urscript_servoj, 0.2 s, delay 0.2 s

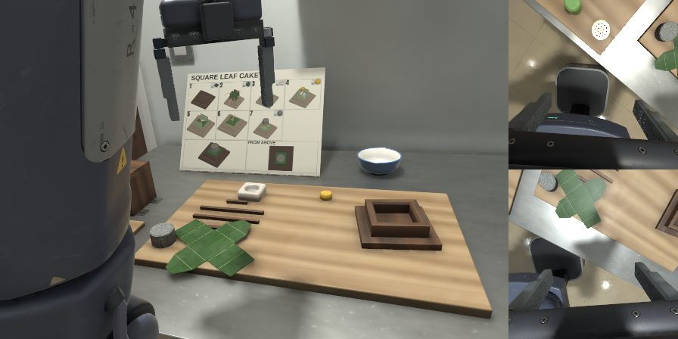R joints 31 -9 16 96 -17 87 -15, 319 -375 309, 0 0 -100, 0 -100 0, 110. L joints -49 33 -1 84 -13 78 52, 370 -72 251, 0 0 -100, 0 -100 0, 110. Torso joints 524. Base. Camera -115 -300 403, 89 -22 -40, -28 -96 -9
servoj([0.5488, -0.1489, 0.2782, 1.6696, -0.2949, 1.5208, -0.2693]) # right
rq_move(0) # right
servoj([-0.8481, 0.5745, -0.0192, 1.4735, -0.2280, 1.3629, 0.9078]) # left
rq_move(0) # left
set_torso([0.524])
set_base([0.000, 0.000, 0.0000])

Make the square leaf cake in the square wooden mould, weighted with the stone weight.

servoj([0.5505, -0.1497, 0.2751, 1.6696, -0.2943, 1.5197, -0.2734]) # right
servoj([-0.8507, 0.5762, -0.0186, 1.4719, -0.2282, 1.3636, 0.9103]) # left
set_base([0.002, 0.017, 0.1576])
